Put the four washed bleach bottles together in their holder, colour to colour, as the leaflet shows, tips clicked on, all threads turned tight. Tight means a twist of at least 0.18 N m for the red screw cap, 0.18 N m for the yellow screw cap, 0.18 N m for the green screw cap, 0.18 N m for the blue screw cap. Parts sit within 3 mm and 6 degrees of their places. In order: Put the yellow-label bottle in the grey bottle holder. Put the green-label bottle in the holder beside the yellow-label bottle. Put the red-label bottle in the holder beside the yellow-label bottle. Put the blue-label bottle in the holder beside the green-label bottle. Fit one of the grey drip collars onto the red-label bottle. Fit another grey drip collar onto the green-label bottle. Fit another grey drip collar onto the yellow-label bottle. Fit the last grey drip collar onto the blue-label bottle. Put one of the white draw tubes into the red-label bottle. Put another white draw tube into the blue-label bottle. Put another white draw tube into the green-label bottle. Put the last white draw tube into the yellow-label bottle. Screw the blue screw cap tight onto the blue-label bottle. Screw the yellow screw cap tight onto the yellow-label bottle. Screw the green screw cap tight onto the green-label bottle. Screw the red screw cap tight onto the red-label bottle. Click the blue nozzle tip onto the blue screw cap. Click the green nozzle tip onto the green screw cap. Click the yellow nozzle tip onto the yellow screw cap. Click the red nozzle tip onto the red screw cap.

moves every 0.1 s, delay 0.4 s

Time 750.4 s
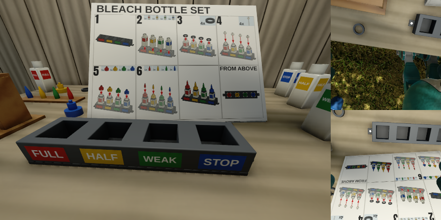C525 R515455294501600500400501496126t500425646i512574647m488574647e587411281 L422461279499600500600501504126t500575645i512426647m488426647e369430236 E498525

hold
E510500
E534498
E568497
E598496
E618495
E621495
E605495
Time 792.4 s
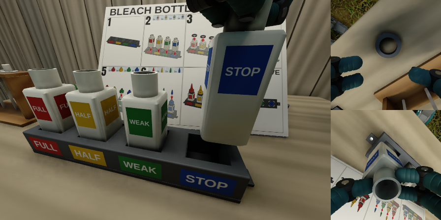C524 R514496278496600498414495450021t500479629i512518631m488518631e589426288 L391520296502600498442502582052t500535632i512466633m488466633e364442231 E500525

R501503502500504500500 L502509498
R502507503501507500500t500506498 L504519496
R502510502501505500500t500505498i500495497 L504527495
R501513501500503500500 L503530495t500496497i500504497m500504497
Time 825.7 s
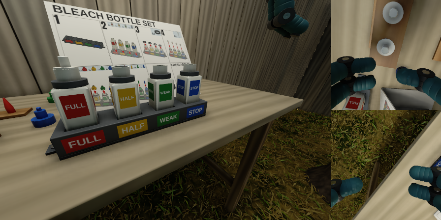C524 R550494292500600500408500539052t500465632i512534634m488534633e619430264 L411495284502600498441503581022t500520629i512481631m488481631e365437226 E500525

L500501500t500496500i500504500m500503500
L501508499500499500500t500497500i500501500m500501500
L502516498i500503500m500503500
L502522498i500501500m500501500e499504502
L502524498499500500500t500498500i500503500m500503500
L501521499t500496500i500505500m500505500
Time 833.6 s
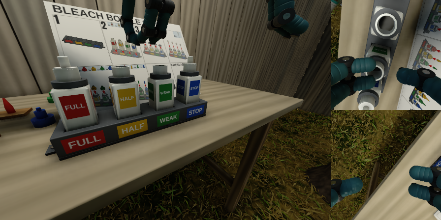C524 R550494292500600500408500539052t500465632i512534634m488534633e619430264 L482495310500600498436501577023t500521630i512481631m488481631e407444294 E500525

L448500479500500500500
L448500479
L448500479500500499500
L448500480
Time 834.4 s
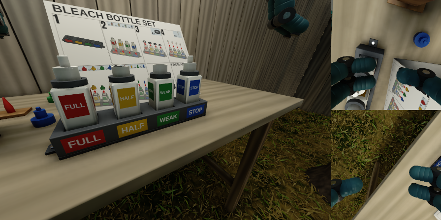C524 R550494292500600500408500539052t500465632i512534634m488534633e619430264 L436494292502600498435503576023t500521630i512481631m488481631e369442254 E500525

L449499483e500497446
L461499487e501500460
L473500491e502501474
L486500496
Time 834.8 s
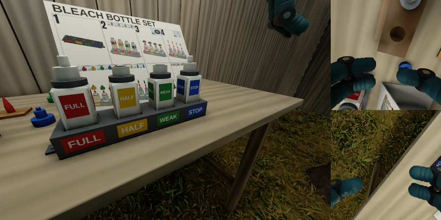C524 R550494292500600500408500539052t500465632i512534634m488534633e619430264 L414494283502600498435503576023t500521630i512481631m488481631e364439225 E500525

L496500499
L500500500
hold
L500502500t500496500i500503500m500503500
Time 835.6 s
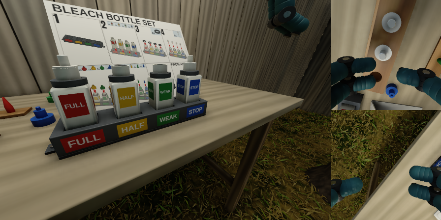C524 R550494292500600500408500539052t500465632i512534634m488534633e619429264 L398494277502600497435503576021t500520630i512482631m488481631e365439213 E500525

L500523499t500496500i500505500m500505500
L500518500
L500510500t500496500i500504500m500505500
Lt500497500i500503500
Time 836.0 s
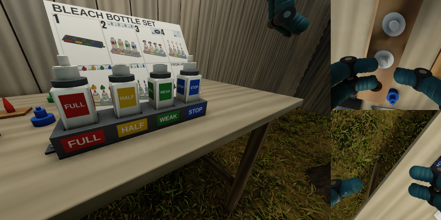C524 R550494292500600500408500539052t500465632i512534634m488534633e619430264 L399504277502600498435503576015t500517629i512485630m488485630e365438212 E500525

Lt500501500i500501500m500501500
Lt500499499i500502499m500502499
Lt500497498i500504498m500504498
Lt500497499i500503499m500503499
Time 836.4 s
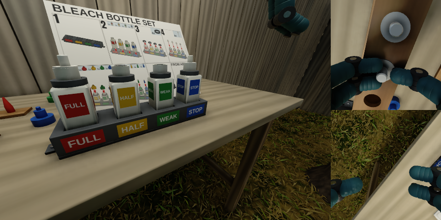C524 R550494292500600500408500539052t500465632i512534634m488534633e619430264 L399508277502600498435503576006t500513629i512489630m488489630e365438212 E500525

Lt500499500i500501500m500501500
Lm500501500
L500498500t500499500i500501500
L500493500m500502499
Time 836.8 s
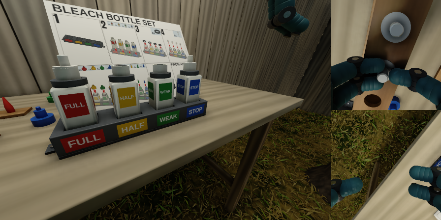C524 R550494292500600500408500539052t500465632i512534634m488534633e619430264 L399508277502600498435503576002t500511628i512492629m488491630e365438212 E500525

L500486500
L500474500t500498499i500502499m500503499e499503498
L500462500e499503499
L500453501e499502502
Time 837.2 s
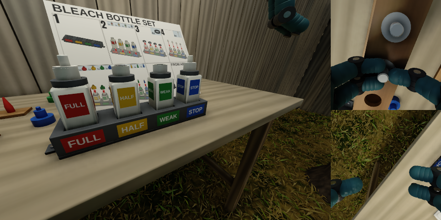C524 R550494292500600500408500539052t500465632i512534634m488534633e619430264 L399507277502600498435503576002t500511628i512491630m488491630e365438212 E500525

L504451501t500498499i500502499e498501509
L518460507e497500525
L533475514e497499542
L544486519t500498500i500502500
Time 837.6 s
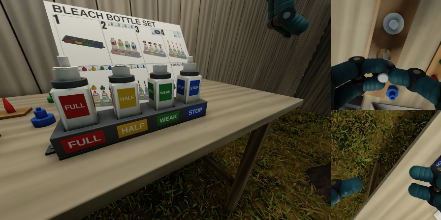C524 R550494292500600500408500539052t500465632i512534634m488534633e619430264 L399492277502600498434502576001t500511628i512492630m488492630e365439211 E500525

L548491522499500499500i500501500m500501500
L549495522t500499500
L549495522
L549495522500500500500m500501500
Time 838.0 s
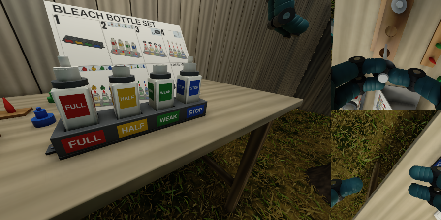C524 R550494292500600500408500539052t500465632i512534634m488534633e619430264 L413479283501600498434502575001t500510628i512492630m488492630e364439227 E500525

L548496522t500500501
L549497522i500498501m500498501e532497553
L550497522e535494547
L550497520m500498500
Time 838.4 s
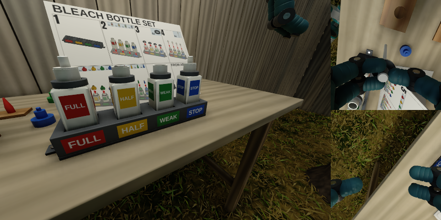C524 R550494292500600500408500539052t500465632i512534634m488534633e619430264 L434476293502600498434503575000t500510628i512493630m488493630e371439255 E500525

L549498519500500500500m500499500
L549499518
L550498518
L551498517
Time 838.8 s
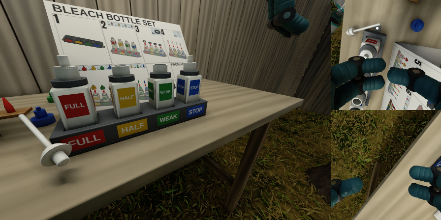C524 R550494292500600500408500539052t500465632i512534634m488534633e619429264 L453475301502600498434503575002t500510630i512491631m488491631e386438277 E500525

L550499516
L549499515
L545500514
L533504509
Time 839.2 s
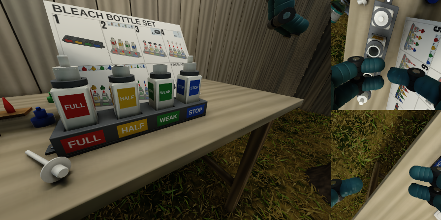C524 R550494292500600500408500539052t500465632i512534634m488534633e619430264 L475474309501600497434503575003t500510630i512491631m488491631e406436291 E500525

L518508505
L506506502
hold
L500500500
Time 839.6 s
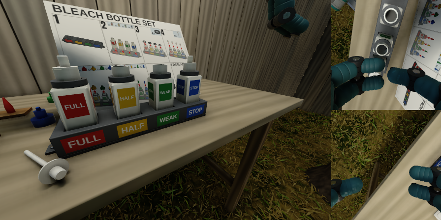C524 R550494292500600500408500539052t500465632i512534634m488534633e619430264 L493474315502600497434503575003t500510630i512491631m488491631e424436298 E500525

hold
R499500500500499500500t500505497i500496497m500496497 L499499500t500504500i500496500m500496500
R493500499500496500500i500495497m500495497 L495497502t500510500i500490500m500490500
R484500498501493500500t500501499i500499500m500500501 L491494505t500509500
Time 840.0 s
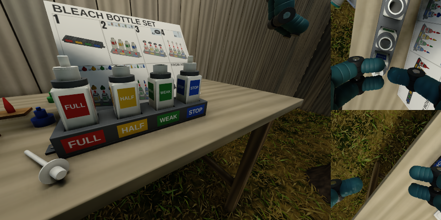C524 R550494292500600500408500539052t500465632i512534634m488534633e619430264 L495476315502600498434503576003t500510630i512491631m488491631e425437298 E500525

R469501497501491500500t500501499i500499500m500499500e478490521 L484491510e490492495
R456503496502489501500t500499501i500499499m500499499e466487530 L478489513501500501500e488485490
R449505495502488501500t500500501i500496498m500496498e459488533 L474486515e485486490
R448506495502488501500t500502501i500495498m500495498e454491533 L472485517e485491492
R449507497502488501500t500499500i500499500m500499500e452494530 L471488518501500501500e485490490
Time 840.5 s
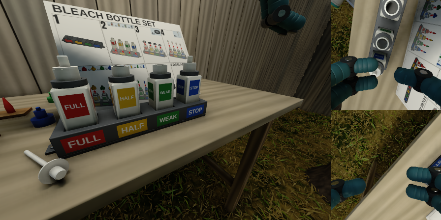C524 R540494291499600501404499528046t500468629i512531632m488531632e614427270 L490473318502600498434503576021t500520630i512481631m488481631e422435297 E500525

R448507498502488501500t500501499i500499500m500499500e450496527 L471488518e486489490
R449508497502488501500t500501499i500502501m500502501e449499523 L473490515
R448508496502487501500e448500519 L477492513
R449508496502486501500m500501500e448502515 L483495510501500501500
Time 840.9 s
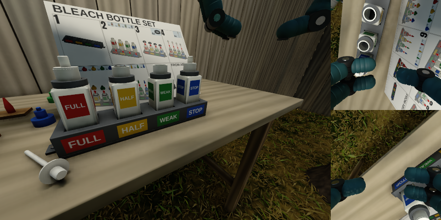C524 R520497289498600504401498512042t500469630i512527630m488527630e594423284 L480468325501600499435501576022t500520630i512481631m488481631e416430293 E500525

R449508495503486501500e449503511 L489498507
R450509492503486501500e450505508 L495500504
R451511489503485500500e449507505 L498500501
R455518485503484500500e450510502
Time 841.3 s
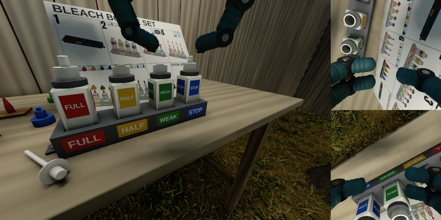C524 R497500288497600506400497493042t500470630i512529631m488529631e571423292 L470464330500600500435500576022t500520630i512481631m488481631e412429290 E500525

R460525482503484500500e454513500
R466531481503485500500e458516499
R472533482503487500500e463517498
R479528487502491501500e472516498
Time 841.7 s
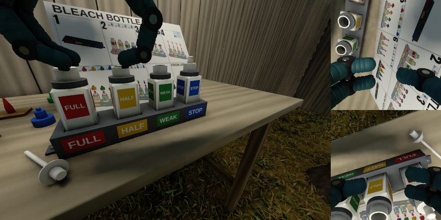C524 R476506283495599509405498470042t500470630i512529631m488529631e548426295 L468464331500600500435500576022t500520630i512481631m488481631e411429290 E500525

R485519494501495501500e482510498
R493509498e492505499
R498503499500499500500
hold
